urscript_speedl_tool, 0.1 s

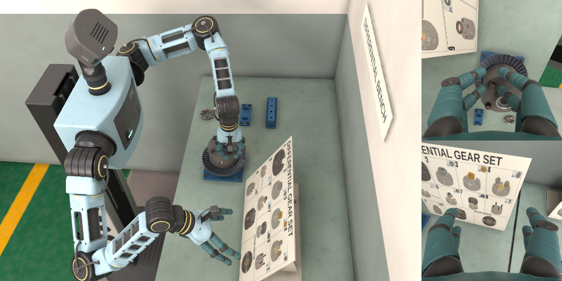R -35 963 506, 71 70 9, 12 0 -99, 112, tips 18 -66 131, 19 65 131, -19 65 132, -19 -66 131. L -19 1078 891, 0 100 0, -100 0 0, 18, tips 19 17 131, 19 -17 131, -19 -18 131, -19 18 131. Base. Camera 1223, -6 75 66, 100 8 0

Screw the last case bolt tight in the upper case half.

speedl(in_tool([0.000, 0.000, 0.000, 0.00, 0.00, 0.00]), a=5) # right
rq_move(1) # right
set_thumb([0.000, 0.000, 0.000]) # right
set_index([0.000, 0.000, 0.000]) # right
set_middle([0.000, 0.000, 0.000]) # right
set_ring([0.000, 0.000, 0.000]) # right
speedl(in_tool([-0.006, -0.040, 0.002, -0.04, -0.07, -2.17]), a=5) # left
rq_move(213) # left
set_thumb([0.000, 0.000, 0.000]) # left
set_index([0.000, 0.000, 0.000]) # left
set_middle([0.000, 0.000, 0.000]) # left
set_ring([0.000, 0.000, 0.000]) # left
set_base([0.000, 0.000, 0.00])
